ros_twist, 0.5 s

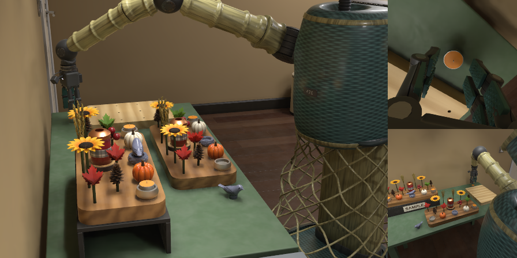R 756 -772 72, -1 -1 -100, -8 -100 1, 48. Camera 1636 1154 746, -58 -73 -35, -79 62 0

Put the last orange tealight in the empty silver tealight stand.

twist: {linear: {x: -0.001, y: -0.004, z: -0.063}, angular: {x: 0.00, y: 0.00, z: 0.00}}
gripper: {position: 0.048}
